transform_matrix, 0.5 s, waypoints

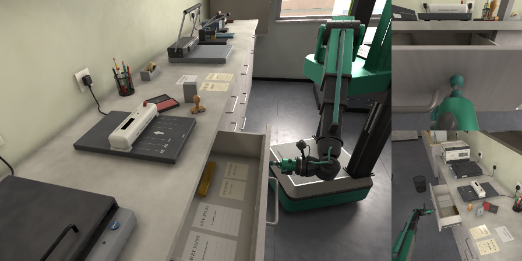R 588 485 110, 90 -43 -6, -40 -88 23, 40. Camera 881 1060 692, -8 -82 -57, -99 15 -8
matrix: 0.151 -0.403 0.903 0.588 0.188 -0.885 -0.426 0.485 0.970 0.234 -0.057 0.110; gripper: 0.040

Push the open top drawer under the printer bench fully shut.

matrix: 0.112 -0.412 0.904 0.705 0.206 -0.881 -0.426 0.431 0.972 0.234 -0.014 0.110
